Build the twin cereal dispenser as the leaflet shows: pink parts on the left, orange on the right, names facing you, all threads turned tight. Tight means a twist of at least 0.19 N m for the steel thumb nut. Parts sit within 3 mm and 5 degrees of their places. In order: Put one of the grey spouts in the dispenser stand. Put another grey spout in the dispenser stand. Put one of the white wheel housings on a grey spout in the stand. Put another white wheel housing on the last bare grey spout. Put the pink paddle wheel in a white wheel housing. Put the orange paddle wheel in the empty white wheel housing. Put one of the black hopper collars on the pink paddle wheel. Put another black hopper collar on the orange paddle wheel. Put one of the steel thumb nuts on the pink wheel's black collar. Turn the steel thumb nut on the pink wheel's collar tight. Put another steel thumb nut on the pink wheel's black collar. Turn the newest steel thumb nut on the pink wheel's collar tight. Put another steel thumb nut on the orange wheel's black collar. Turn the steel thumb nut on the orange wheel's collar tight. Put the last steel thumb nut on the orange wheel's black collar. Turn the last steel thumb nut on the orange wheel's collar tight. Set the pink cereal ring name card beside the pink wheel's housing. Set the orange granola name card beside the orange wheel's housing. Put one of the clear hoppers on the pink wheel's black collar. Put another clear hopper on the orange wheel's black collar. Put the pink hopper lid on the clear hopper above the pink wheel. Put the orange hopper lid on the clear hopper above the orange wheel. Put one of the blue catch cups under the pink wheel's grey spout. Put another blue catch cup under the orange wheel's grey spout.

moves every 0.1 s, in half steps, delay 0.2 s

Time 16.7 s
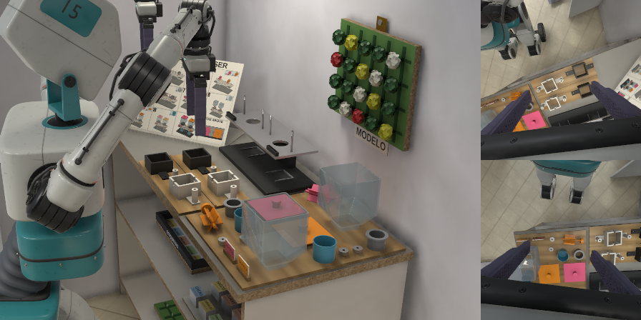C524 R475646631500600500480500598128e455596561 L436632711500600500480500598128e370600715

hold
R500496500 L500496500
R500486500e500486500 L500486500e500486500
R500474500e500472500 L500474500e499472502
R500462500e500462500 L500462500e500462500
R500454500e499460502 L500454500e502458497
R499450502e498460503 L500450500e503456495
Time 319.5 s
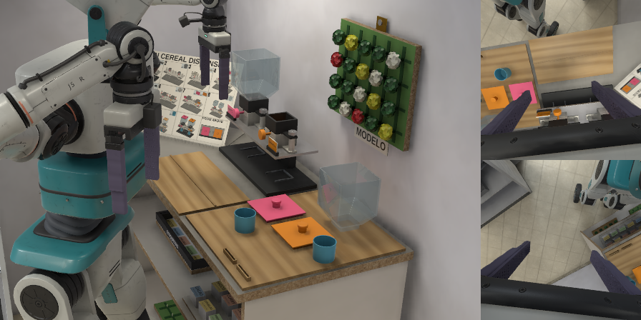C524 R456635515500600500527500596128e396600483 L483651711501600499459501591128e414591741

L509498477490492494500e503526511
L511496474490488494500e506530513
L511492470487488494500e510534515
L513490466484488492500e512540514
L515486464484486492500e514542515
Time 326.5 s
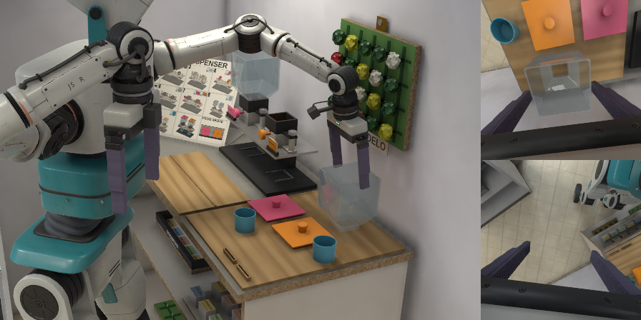C524 R456635515500600500527500596128e396600483 L574689652516598506464500593128e507605695

L500518500
hold
hold
L500500500500500500460
L500500500500500500460
L500500500500500500460
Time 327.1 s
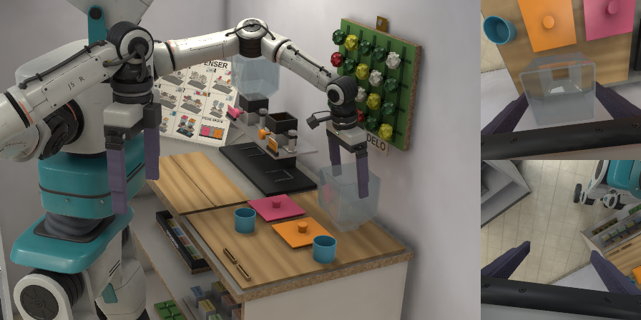C524 R456635515500600500527500596128e396600483 L574695652516598506464500593128e508608694

hold
hold
L500500500500500500490
L500500500500500500490
L500500500500500500490
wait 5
L493478508
L482454517
L468432534
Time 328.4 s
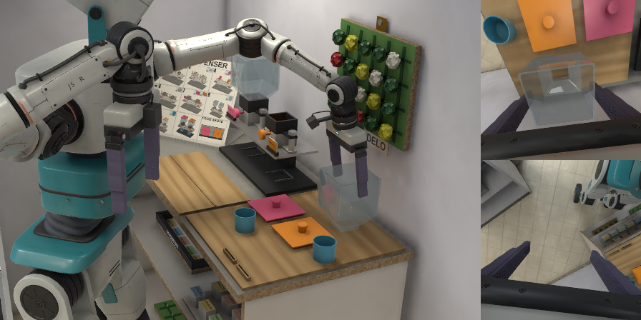C524 R456635515500600500527500596128e396600483 L574694652516598506464500593120e508608694

L453424547
L447422552e454462568
L446422554499498502500e452468564
L447424557e448476562
L450424559
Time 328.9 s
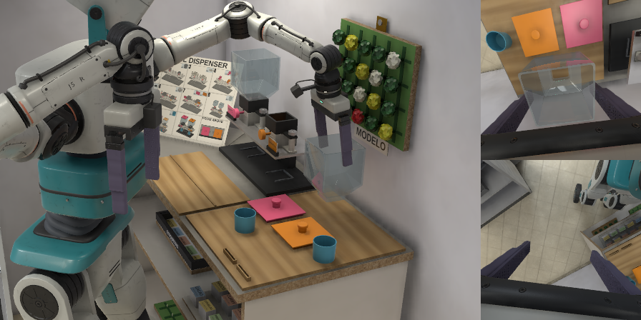C524 R456635515500600500527500596128e396600483 L563676664517598506464501593120e500599709

L452426564
L456428569502498501500
L460432574
L463434576
L463438580
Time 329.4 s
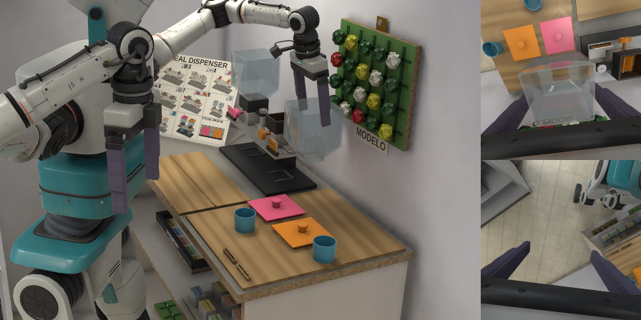C524 R456635515500600500527500596128e396600483 L550656681516598506462500593120e485596726

L463444585500498500500e453516539
L464454590e451522538
L464462595
L464472595502498501500
L467482590
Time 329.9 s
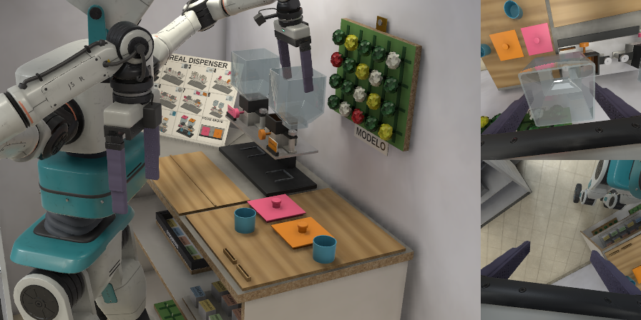C524 R456635515500600500527500596128e396600483 L540641705517598506462501592120e472601738

L475498569
L485508545
L492508521
L499500506
hold
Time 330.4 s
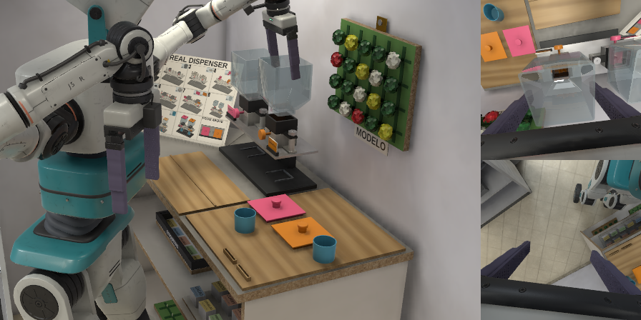C524 R456635515500600500527500596128e396600483 L533640723516598506461500592120e464612744

hold
L497504501500496500500
L496508500
L496510500499498497500
L498510499
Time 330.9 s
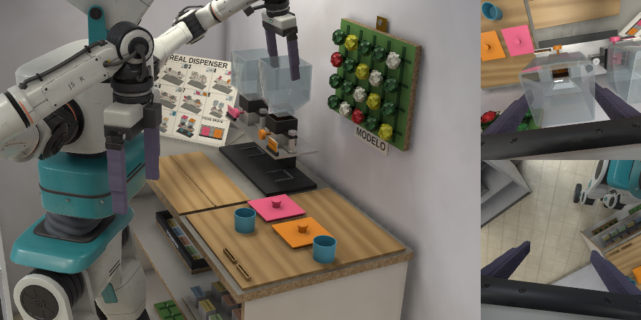C524 R456635515500600500527500596128e396600483 L533640724516598507459500591120e463613745

L500504500500500500500
hold
hold
hold
L500506500
L500516500
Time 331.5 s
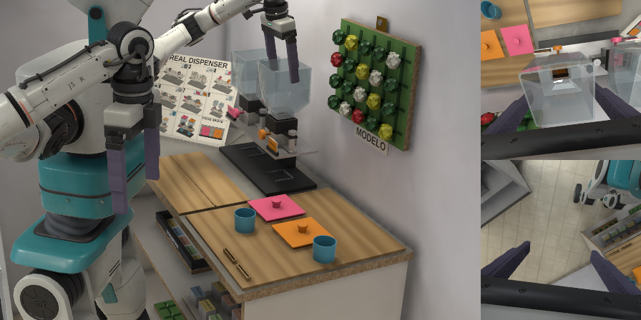C524 R456635515500600500527500596128e396600483 L533642724517598507459500591120e462614745

L500522500
L500520500
L500510500
L500502500
hold
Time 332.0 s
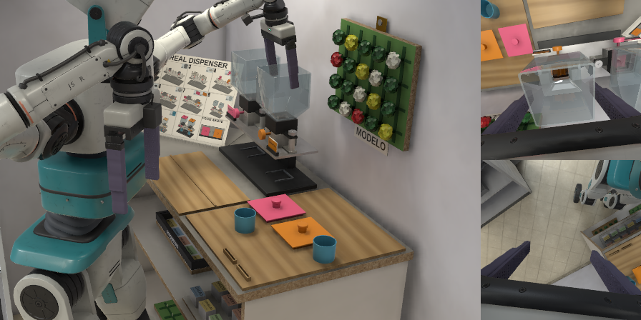C524 R456635515500600500527500596128e396600483 L533647724517598507459500591120e462617746

hold
L500502500500500500510
hold
hold
hold
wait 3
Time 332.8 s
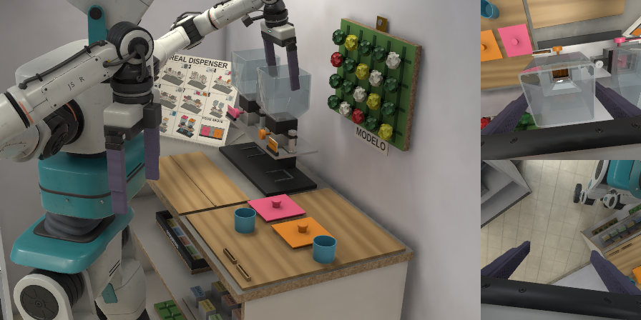C524 R456635515500600500527500596128e396600483 L533647724517598507459500591128e461617746

hold
L500478500
L500458500
L501450498
L500448496500500500495
L499446478500498500500e509454489
L496446456500494500485e507442485
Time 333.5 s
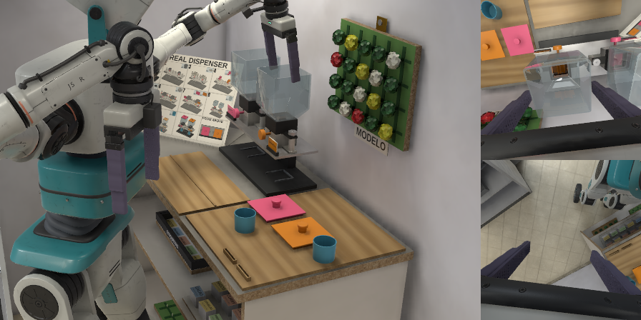C524 R456635515500600500527500596128e396600483 L533640724517598507459501591128e463613745

L493448430500492500500
L493458411500490500485
L493474403500490500500
L493492400499490502489
L492524409499490502500
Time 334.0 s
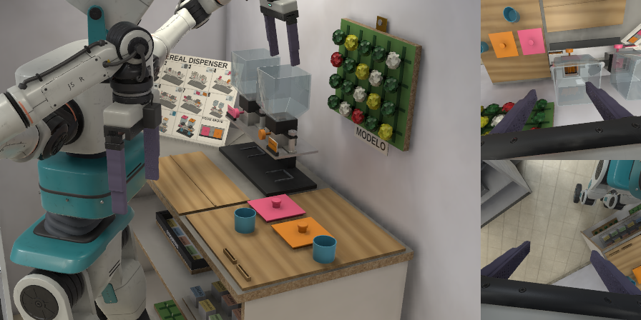C524 R456635515500600500527500596128e396600483 L532626709516598508454500589103e467598740

L494558421498490499493
L495582443497492501500
L497596463497494501493e509522505
L498604476497496501500e504526509
L498604480497496501494
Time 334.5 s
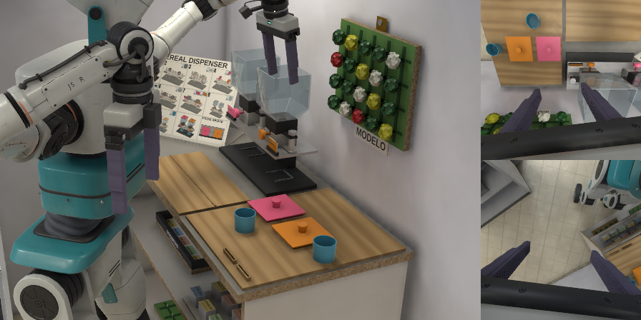C524 R456635515500600500527500596128e396600483 L529635686515598510445499584085e474593734

L498604480498496499500
L498604480498496499493e517540503
L498602480500496500500e521540501
L500602481500496500494e521532496
L498602480498496499500e521528492
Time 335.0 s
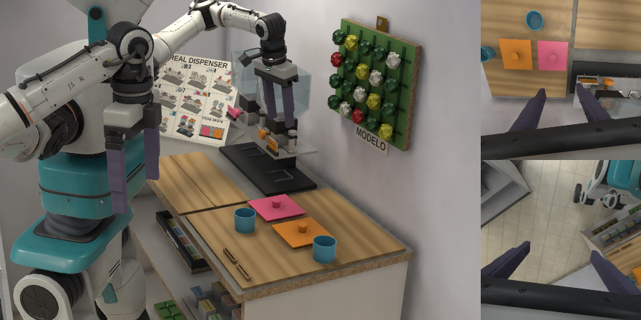C524 R456635515500600500527500596128e396600483 L529665680514598510442500581065e477601735

L498600480498496499493e525534489
L498598480498496499500
L499594483498496499497
L498576487500496500500
L499552490
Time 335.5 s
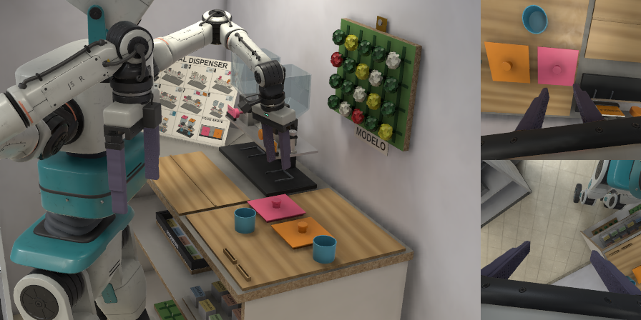C524 R456635515500600500527500596128e396600483 L528693675514598511438500579052e484610732

L500526493
L501508498498500499500
hold
hold
L499518502
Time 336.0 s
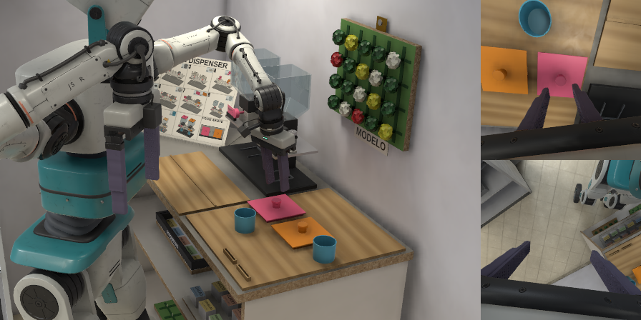C524 R456635515500600500527500596128e396600483 L528706672514598511437500577049e489613728

L497538501
L500544500e508528495
L500542500e505530499
L499540502e504524498
L500534500e506516494
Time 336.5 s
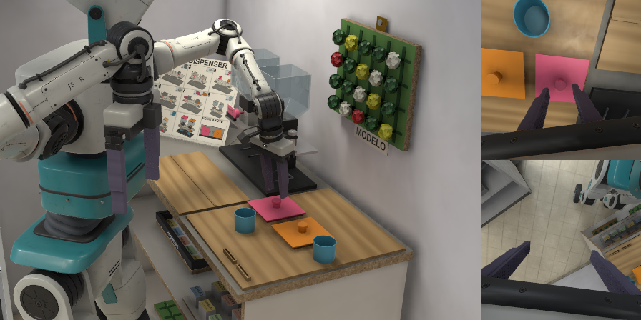C524 R456635515500600500527500596128e396600483 L528712672514598511437500577049e490617728

L501518498e504506498
L500504500499498502500
hold
L500502500500500500460
L500500500500500500460
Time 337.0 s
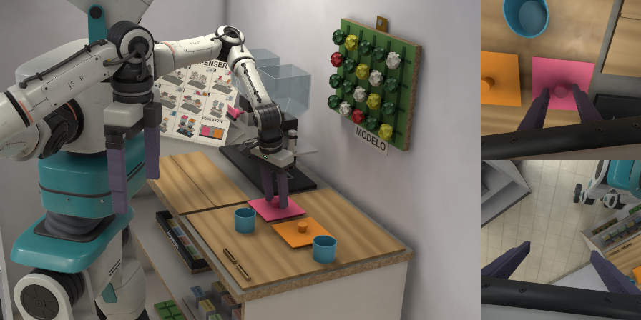C524 R456635515500600500527500596128e396599483 L528719672513599511436500577049e491620727

L498500499500500500460
hold
L500500500500500500464
hold
hold
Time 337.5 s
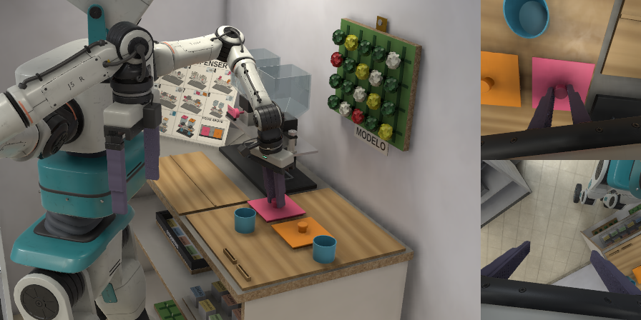C524 R456635515500600500527500596128e396599483 L528720672513599511436500577027e491620727

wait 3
L501474503
L501444505500502500500
L502420508500504500500
L502406513500504500500
L501398514500504500500
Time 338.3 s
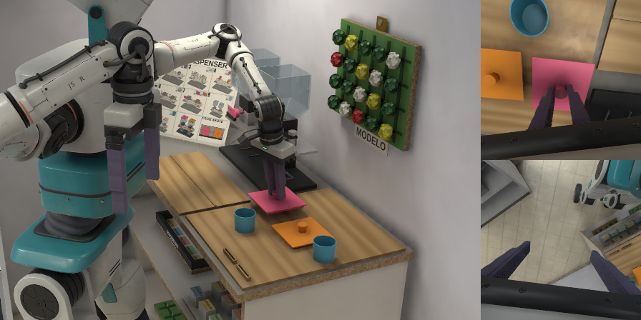C524 R456635515500600500527500596128e396599483 L528711673513599511437500578027e489619729

L502396515502504501500
L502394515502506501500e478472513
L502394515e479470511
L502396515502504501500
L502396515502504501500
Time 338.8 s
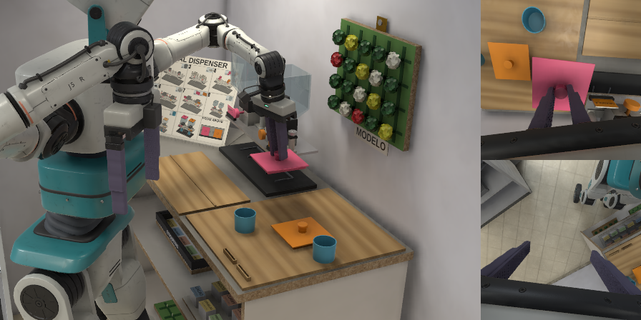C524 R456635515500600500527500596128e396600483 L529682677514599510441501581027e481612735

L502396515500504500500
L502396515500506500500
L502396515
L502396515502504501500e502464489
L502396515503504499500e501460487
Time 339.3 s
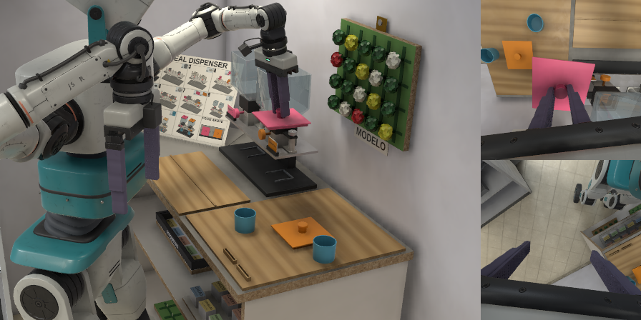C524 R456635515500600500527500596128e396600483 L529653682514599509445501583027e478607736

L502398515501504498500e503460483
L503398518500506500500e494450482
L504402528502508501500e477432484
L505416550503508499500e462436493
L509436571501508498500e456456504
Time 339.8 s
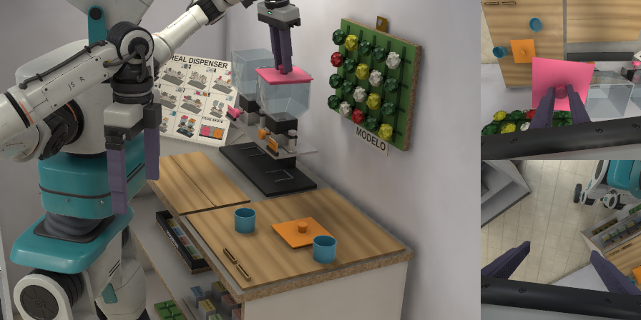C524 R456635515500600500527500596128e396600483 L530624687514599508449500586027e478595732

L511472591501510498500e459490517
L513506599501512498500e466518529
L513528599500512500500e476536532
L511536591502510501500e485542528
L509536571503508499500e488538523
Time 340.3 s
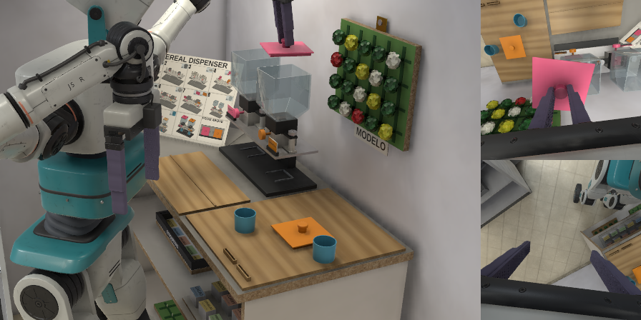C524 R456635515500600500527500596128e396600483 L532615709516599506458501591027e467588735

L508530549503506499500
L504516524
hold
L500500500
hold
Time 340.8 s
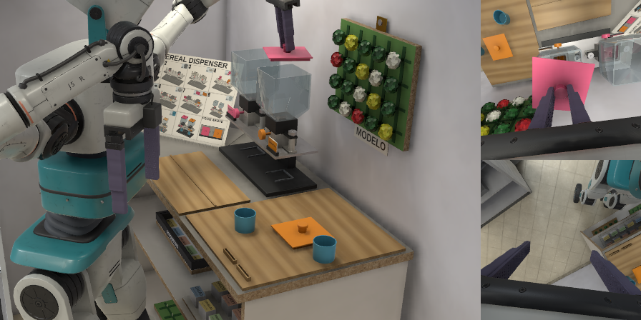C524 R456635515500600500527500596128e396600483 L534622723516599506463500593027e464596740

hold
hold
B500500504
B500500517
B500500535
R501500503 L498500503 B500500550
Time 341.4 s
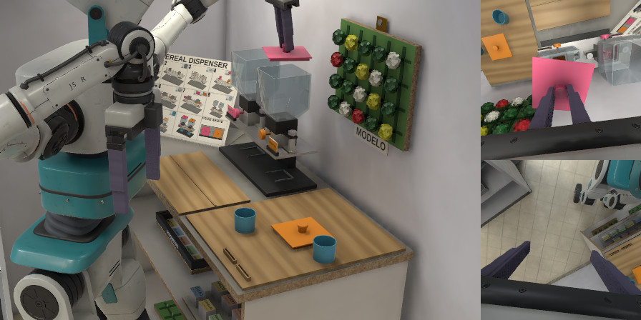C524 R457635516500600500526500597128e396600483 L533622725516599507462500593027e464596740

B500500559
R502500501 B500500561
B500500557
B500500548
B500500533
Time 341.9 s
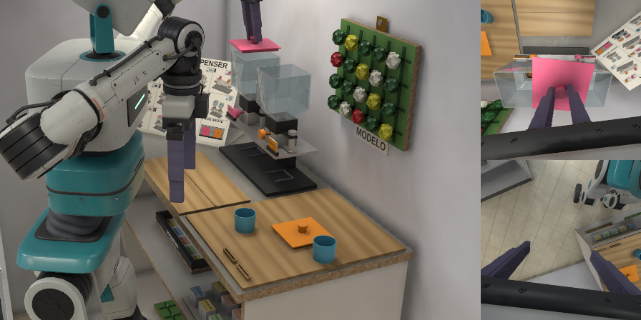C524 R477635528500600500506500600128e422599484 L508622749514599509444500583027e439597749

R498500499 B500500515
R498500496 L502498497
hold
L501500498
hold
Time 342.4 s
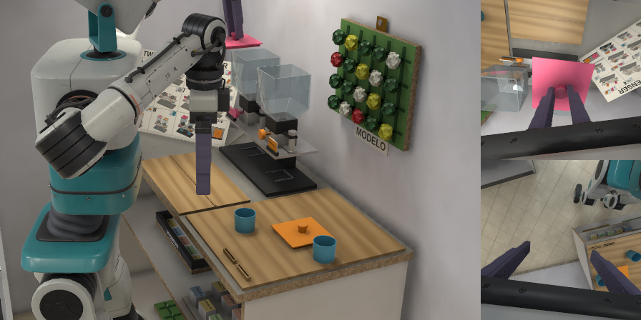C524 R484635534500600500497500600128e437600486 L497622756513599511438500578027e426597752

hold
hold
L518494516e515492495
L539492535e537484489
L554512549e544490489
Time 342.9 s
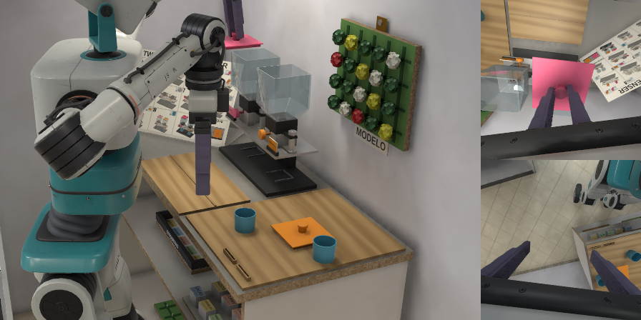C524 R484635534500600500497500600128e436600486 L498622757513599511438500578027e426597752

L561532553
L547540542
L527534528
L512518514
L502506504
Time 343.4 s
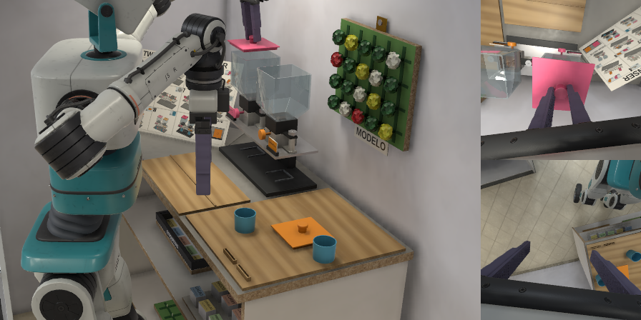C524 R484635534500600500497500600128e436600486 L511628768512599510438500578027e436594749

hold
hold
L503504499
L504510498
L501512498
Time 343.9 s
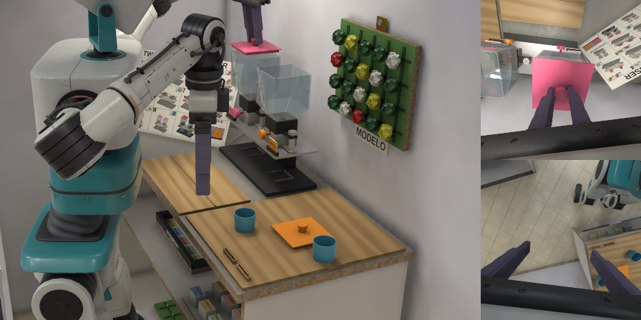C524 R484635534500600500497500600128e436600486 L512629769513599511438500578027e437595749

L500510500
L500506500
hold
hold
L498506499
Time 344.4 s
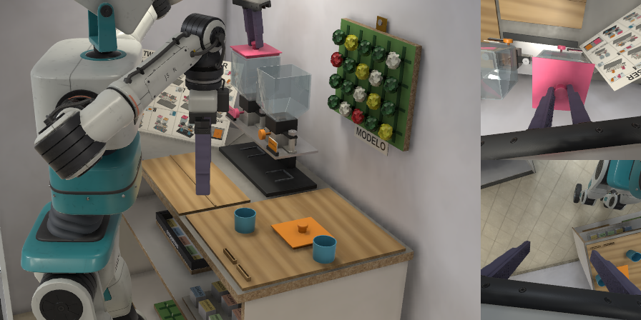C524 R484635534500600500497500600128e436600486 L513632769513599511438500578027e437596750

L497512501
L499514502
L499512502
hold
L498502499
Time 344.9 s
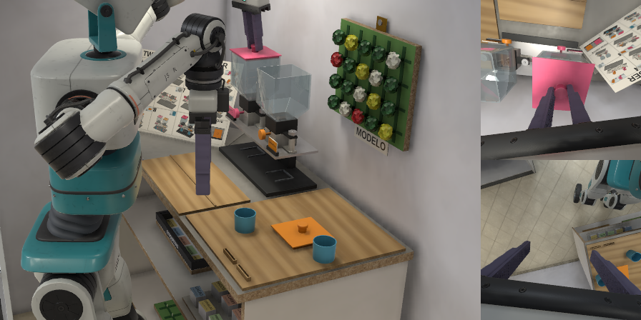C524 R484635534500600500497500600128e436600486 L513635769513599511438500578027e436598750

hold
L500500500
L500500500500500500515
hold
hold
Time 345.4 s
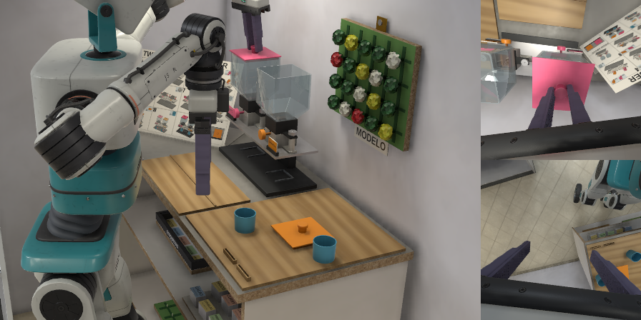C524 R484635534500600500497500600128e436600486 L512635769513599511438500578027e435598751

hold
hold
hold
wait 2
L500480500
L500460496
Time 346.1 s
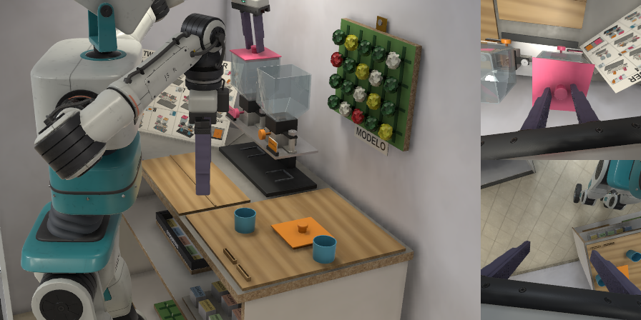C524 R484635534500600500497500600128e436600486 L512635769513599511438500578042e435598751

L506458471499502502500
L514468443499504502500e514470485
L522480417499504502500
L525488401498504503500
L525492393498506503500
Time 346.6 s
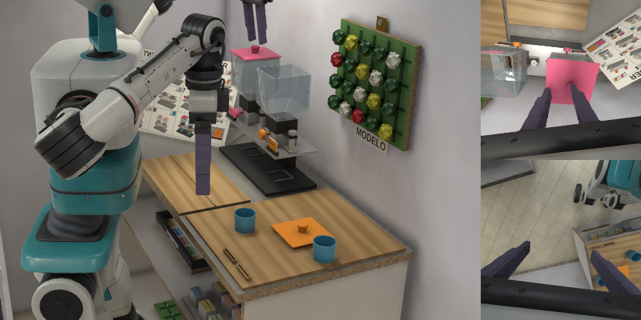C524 R484635534500600500497500600128e436600486 L514626761513599510439500579042e438593748

L525494393496506502503e528474477
L526494394496504502500e529470471
L526494394496504502500e536472468
L526496394496506502500e537474466
L525498396496506502503e539474463
